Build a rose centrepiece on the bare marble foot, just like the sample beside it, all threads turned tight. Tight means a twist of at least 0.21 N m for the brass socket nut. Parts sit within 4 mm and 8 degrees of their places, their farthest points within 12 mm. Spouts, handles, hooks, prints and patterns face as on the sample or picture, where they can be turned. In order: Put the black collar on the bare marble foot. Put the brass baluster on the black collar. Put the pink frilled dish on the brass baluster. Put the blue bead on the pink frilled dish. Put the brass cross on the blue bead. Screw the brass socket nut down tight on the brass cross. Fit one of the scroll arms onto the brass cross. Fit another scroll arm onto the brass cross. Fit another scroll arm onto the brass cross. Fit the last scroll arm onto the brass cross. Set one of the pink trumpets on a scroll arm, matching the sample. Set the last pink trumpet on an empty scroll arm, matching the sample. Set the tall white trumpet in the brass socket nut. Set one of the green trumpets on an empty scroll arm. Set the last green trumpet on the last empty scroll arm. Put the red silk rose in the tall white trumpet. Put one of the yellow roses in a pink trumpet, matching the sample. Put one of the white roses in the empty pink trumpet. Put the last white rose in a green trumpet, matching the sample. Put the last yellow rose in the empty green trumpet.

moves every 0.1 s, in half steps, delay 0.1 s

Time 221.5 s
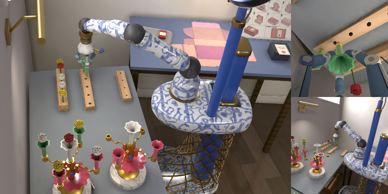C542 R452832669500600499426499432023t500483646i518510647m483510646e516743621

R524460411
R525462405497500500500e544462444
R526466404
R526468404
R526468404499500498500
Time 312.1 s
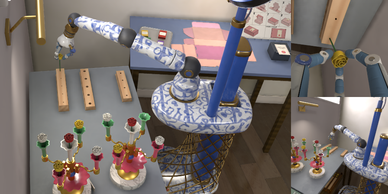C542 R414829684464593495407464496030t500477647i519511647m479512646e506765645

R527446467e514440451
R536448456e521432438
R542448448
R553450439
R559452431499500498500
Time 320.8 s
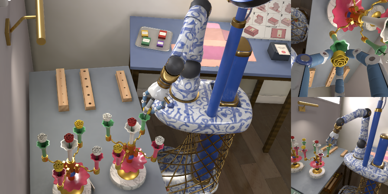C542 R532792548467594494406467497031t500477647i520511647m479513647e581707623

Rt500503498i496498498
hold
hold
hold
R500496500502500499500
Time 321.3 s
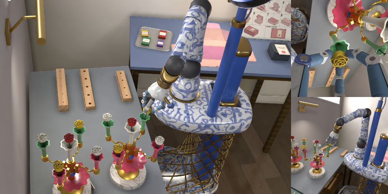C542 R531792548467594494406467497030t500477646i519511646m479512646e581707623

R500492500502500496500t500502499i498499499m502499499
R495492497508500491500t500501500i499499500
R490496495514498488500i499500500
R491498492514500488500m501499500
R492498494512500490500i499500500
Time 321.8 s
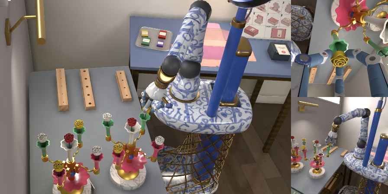C542 R530790547475597502403475494031t500476646i520511646m479512646e580708617

R495502497509500492500m501500500
R499508498
R500506500500500500500
R501504502497500503500
hold
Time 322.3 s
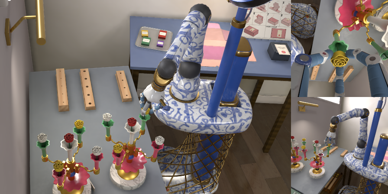C542 R530792546477597505403478493032t500477646i520512647m479513647e580709613

R500500500i500499500
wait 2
Rt500501500
Rt500501500m500499500
Rt500499500i500501500m499500500
Rt500498500i501501500m499501500
Ri502501500m499501500
Rm499501500
Ri502501500
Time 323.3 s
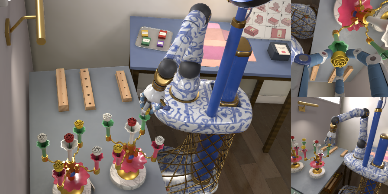C542 R530792546477597505403477493035t500475647i521512647m477514647e580708613

Rm500499500
hold
hold
Rt500497500i502501500m498501500
Rt500492500i507504500m494504500
Rt500491500m493504500
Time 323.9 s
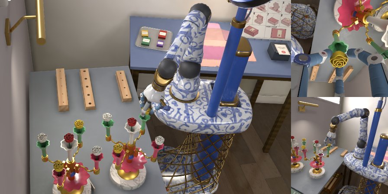C542 R530792546477597505403477493038t500473647i523513647m476514647e580708613

hold
Ri503502500
hold
hold
hold
R503486500
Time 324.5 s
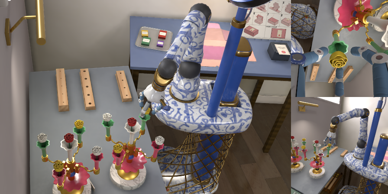C542 R530792546477597505403477493053t500465647i530517647m470517647e580708613

R507472499
R512458498
R516448497
R530440495
R544432494
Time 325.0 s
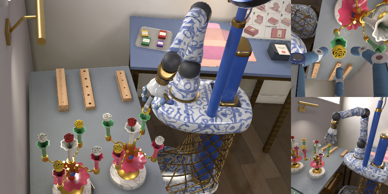C542 R536778545477597504403477493054t500465647i530517647m470517647e581708617

R562434492
R573440490
R577442489
R577444489
R569452491
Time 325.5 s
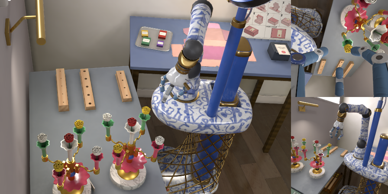C542 R554762543477597504403477493054t500465647i530517647m470517647e583708620

R558464490
R539482493
R523498496
R510502499
R503502500
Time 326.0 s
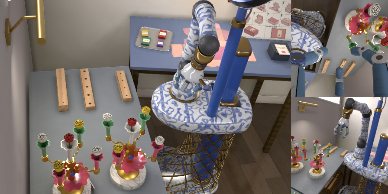C542 R563758542477597505403477493054t500465647i530517647m470517647e584708619

hold
hold
hold
hold
hold
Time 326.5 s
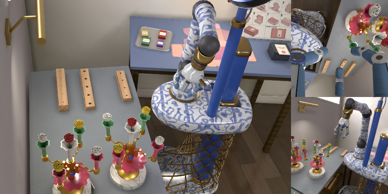C542 R563758542477597505403477493054t500465647i530517647m470517647e584708619

hold
hold
hold
hold
hold
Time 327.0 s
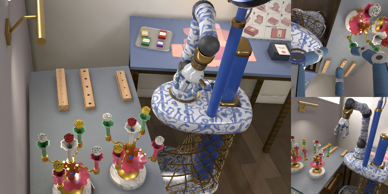C542 R563758542477597505403477493054t500465647i530517647m470517647e584708619

done
